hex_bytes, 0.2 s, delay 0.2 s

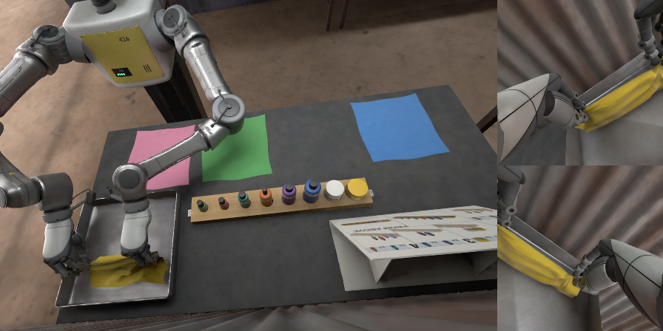R -559 683 99, 2 95 -31, 7 -31 -95, 3, tips 18 44 134, 25 60 136, 6 67 134, -11 57 131. L -375 683 113, 2 95 -31, -7 31 95, 0, tips 17 -41 135, 26 -54 136, 6 -53 136, -11 -51 131. Base. Camera 759, -11 86 49, 99 12 0

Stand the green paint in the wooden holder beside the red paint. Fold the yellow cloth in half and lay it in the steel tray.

7F7756860800800800FFF8008008008008008008008008008008008008068A5855800800800FFF800800800800800800800800800800800800800800800
